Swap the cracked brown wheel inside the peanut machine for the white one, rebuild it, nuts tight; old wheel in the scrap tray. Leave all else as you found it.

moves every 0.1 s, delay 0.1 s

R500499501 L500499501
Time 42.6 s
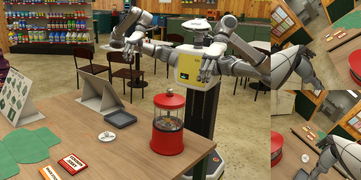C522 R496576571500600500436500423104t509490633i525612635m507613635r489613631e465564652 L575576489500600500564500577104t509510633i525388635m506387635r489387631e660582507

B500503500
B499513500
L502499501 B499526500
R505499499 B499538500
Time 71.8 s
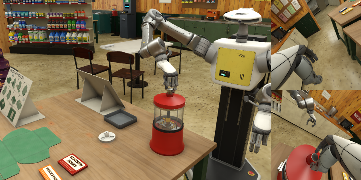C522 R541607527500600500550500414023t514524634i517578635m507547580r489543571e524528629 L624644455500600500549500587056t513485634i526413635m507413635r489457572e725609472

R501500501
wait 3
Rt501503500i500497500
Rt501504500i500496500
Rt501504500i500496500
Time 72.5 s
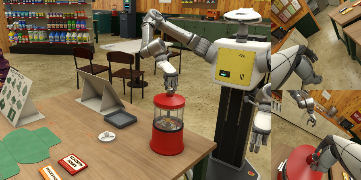C522 R541607527500600500550500414021t514525634i517577635m507547580r489543571e524528629 L624644455500600500549500587056t513485634i526413635m507413635r489457572e725609472

Rt501504500i500496500
Ri499496500
Rt500500501i500495500
Rt500504499i500495499m500500499
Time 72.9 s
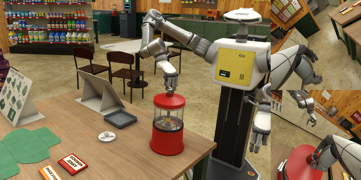C522 R541607527500600500550500414016t515528635i516573636m507547580r489543571e524528629 L624644455500600500549500587056t513485634i526413635m507413635r489457572e725609472

Rt501511497i502489497m500500497r500500497
Rt501517495i502485495m500500496
Rt501516495r500500497
R501499501500490500500t501517495i502484495m500500497r500500497
R501499501500470500500t501517496m500500497r500500497
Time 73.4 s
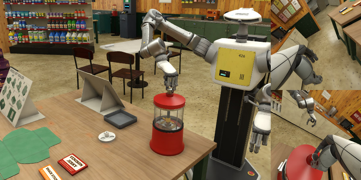C522 R541607527500600500551500414013t515530634i516572635m507547576r489543568e523529628 L624644455500600500549500587056t513485634i526413635m507413635r489457572e725609472

R501499501500453500500t501516496m500500497r500500497
R501499501500446499500t501517496m500500497r500501497
R501499501501445499500t501516495m500500497r500501497
R502499501501444500500t501516495m500500497r500501497
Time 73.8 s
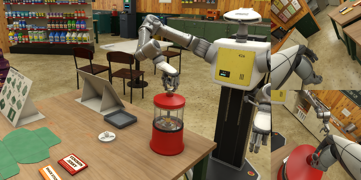C522 R541607527500600499593499463013t515530634i516572635m507547572r489544564e520539615 L623644455500600500549500587056t513485634i526413635m507413635r489457572e725609472

R502499501501444501500t501516495m500500497e513511444
R501499502501444501500t501517496m500501497r500501498
R501498501501445501500t501517496
R501498501501445501500t501517496r499502499
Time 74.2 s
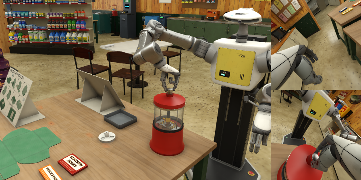C522 R541607527501600499592500539014t515530634i516571635m507548568r489545561e526543595 L624644455500600500549500587056t513485634i526413635m507413635r489457572e725609472

R502498502501444501500t501517495e523497460
R502499502501444501500t501517495e525489467
R502498501501445502500t500517495e527480474
R501498501501445502500t500517495e528473481
